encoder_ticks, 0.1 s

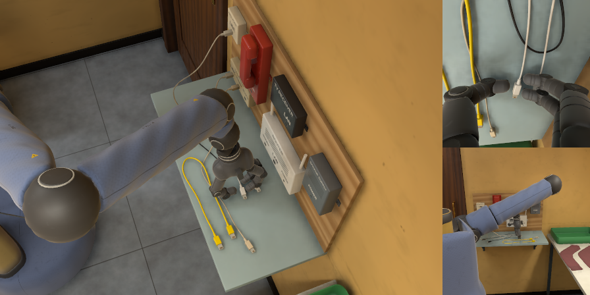R joints 26 116 -44 116 -64 3 129, 423 -811 6, 8 -17 -98, 90 -41 14, 22, tips 0 -23 158, 15 21 160, -15 21 160. Torso joints 566. Base. Camera -101 -1177 1238, 41 34 -85, 64 -77 0
2346,3365,1542,3365,1320,2081,3513,22,0,-23,158,15,21,160,-15,21,160,566,0,0,2048

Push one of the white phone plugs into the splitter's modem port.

2354,3373,1529,3379,1328,2078,3519,22,0,-23,158,15,22,160,-15,22,160,566,0,0,2048
